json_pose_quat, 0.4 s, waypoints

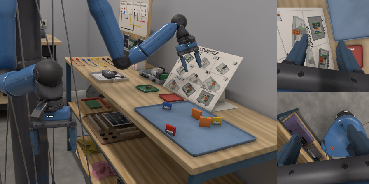R 359 -268 54, 11 -2 -99, -79 -61 -8, 94. L 488 475 198, 42 6 -90, -75 -53 -39, 58. Base. Camera 888 -737 472, -47 82 -32, 85 52 8
{"right": {"position": [0.359, -0.268, 0.054], "rotation": [0.015, -0.894, 0.444, -0.056], "gripper": 0.094}, "left": {"position": [0.488, 0.475, 0.198], "rotation": [0.132, -0.858, 0.464, -0.175], "gripper": 0.058}, "base": [0.000, 0.000, 0.000]}

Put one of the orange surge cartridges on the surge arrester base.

{"left": {"position": [0.576, 0.365, 0.150], "rotation": [0.017, -0.829, 0.520, -0.203]}}
